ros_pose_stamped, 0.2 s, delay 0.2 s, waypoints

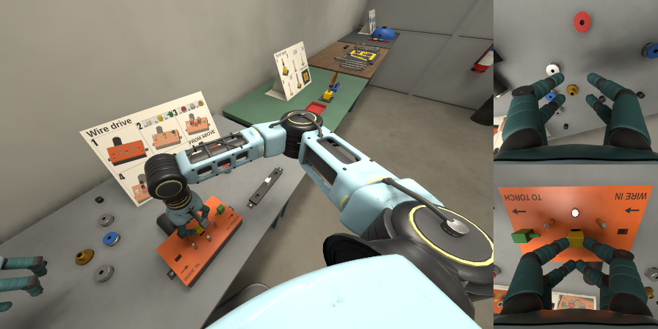R 367 6 100, 0 0 -100, -40 92 0, 17, tips 19 -16 131, 19 17 131, -19 6 127, -19 -6 127. L 373 349 152, 0 0 -100, 0 100 0, 32, tips 19 24 131, 19 -24 131, -19 -24 131, -19 24 131. Base. Camera 122 -36 571, 58 -32 -75, -48 -88 0
right_pose: {position: {x: 0.3667, y: 0.0059, z: 0.0996}, orientation: {x: 0.205, y: -0.979, z: 0.002, w: 0.000}}
right_gripper: {position: 0.0165}
right_thumb: {thumb_x: 0.0186, thumb_y: -0.0156, thumb_z: 0.1307}
right_index: {index_x: 0.0186, index_y: 0.0171, index_z: 0.1309}
right_middle: {middle_x: -0.0186, middle_y: 0.0059, middle_z: 0.1274}
right_ring: {ring_x: -0.0186, ring_y: -0.0065, ring_z: 0.1273}
left_pose: {position: {x: 0.3729, y: 0.3489, z: 0.1522}, orientation: {x: 0.001, y: 1.000, z: 0.000, w: 0.002}}
left_gripper: {position: 0.0316}
left_thumb: {thumb_x: 0.0186, thumb_y: 0.0238, thumb_z: 0.1314}
left_index: {index_x: 0.0186, index_y: -0.0240, index_z: 0.1310}
left_middle: {middle_x: -0.0186, middle_y: -0.0241, middle_z: 0.1310}
left_ring: {ring_x: -0.0186, ring_y: 0.0241, ring_z: 0.1310}
base: {forward: 0.0000, left: 0.0000, turn_left: 0.000}

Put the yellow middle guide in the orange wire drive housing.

right_pose: {position: {x: 0.3673, y: 0.0061, z: 0.0972}, orientation: {x: 0.201, y: -0.979, z: -0.002, w: 0.003}}
right_gripper: {position: 0.0014}
right_thumb: {thumb_x: 0.0186, thumb_y: -0.0046, thumb_z: 0.1267}
right_index: {index_x: 0.0186, index_y: 0.0001, index_z: 0.1248}
right_middle: {middle_x: -0.0186, middle_y: 0.0019, middle_z: 0.1254}
right_ring: {ring_x: -0.0186, ring_y: -0.0024, ring_z: 0.1257}
left_pose: {position: {x: 0.3727, y: 0.3488, z: 0.1522}, orientation: {x: 0.005, y: 1.000, z: -0.004, w: 0.007}}
left_gripper: {position: 0.0319}
left_thumb: {thumb_x: 0.0186, thumb_y: 0.0238, thumb_z: 0.1315}
left_index: {index_x: 0.0186, index_y: -0.0245, index_z: 0.1316}
left_middle: {middle_x: -0.0186, middle_y: -0.0245, middle_z: 0.1316}
left_ring: {ring_x: -0.0186, ring_y: 0.0246, ring_z: 0.1316}
base: {forward: 0.0003, left: -0.0002, turn_left: 0.000}
